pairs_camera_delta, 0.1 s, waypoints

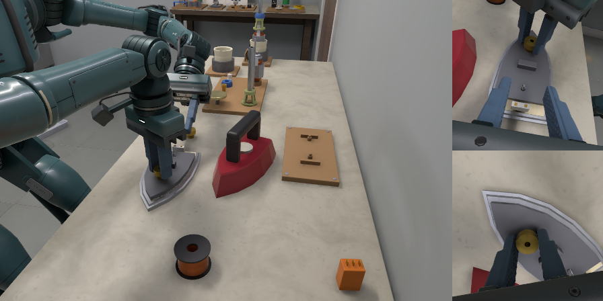R -123 33 637, 0 86 52, -73 -35 59, 24. L -104 -51 718, -15 91 -40, -98 -9 16, 40. Base. Camera 401, 0 -86 -51

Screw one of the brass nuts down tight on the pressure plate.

R: position x=+0 y=+1 z=+0 rotation rx=+0.1 ry=+11.9 rz=+7.3 grip=-23 | base forward=-1 left=+0 turn_left=+0.0
